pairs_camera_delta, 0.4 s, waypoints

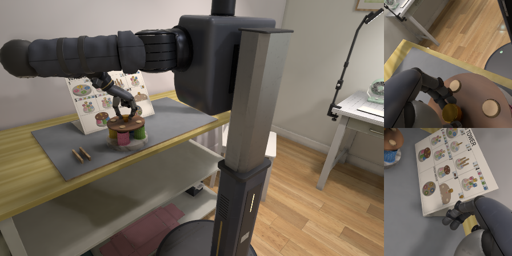R -53 -296 1248, -4 89 45, -99 3 -15, 54, tips 15 12 125, 24 81 125, 7 82 126, -10 40 66, -22 40 59. L -284 -51 1000, -5 89 45, -96 8 -26, 22, tips 15 -28 124, 24 -66 125, 6 -65 126, -10 -41 58, -22 -41 52. Base. Camera 550, 4 -89 -45

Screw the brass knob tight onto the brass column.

R: position x=+0 y=+0 z=+0 grip=+1 thumb thumb_x=+0 thumb_y=+0 thumb_z=+0 index index_x=+0 index_y=+0 index_z=+0 middle middle_x=+0 middle_y=-1 middle_z=+0 ring ring_x=+0 ring_y=+0 ring_z=+0 little little_x=+0 little_y=+0 little_z=+0 | L: position x=+1 y=+1 z=+0 rotation rx=-2.1 ry=+41.7 rz=+21.2 grip=-14 thumb thumb_x=+0 thumb_y=-9 thumb_z=-2 index index_x=-1 index_y=+5 index_z=-1 middle middle_x=+0 middle_y=+4 middle_z=-1 ring ring_x=+0 ring_y=-1 ring_z=-1 little little_x=+0 little_y=+0 little_z=-1 | base forward=+0 left=+0 turn_left=+0.0
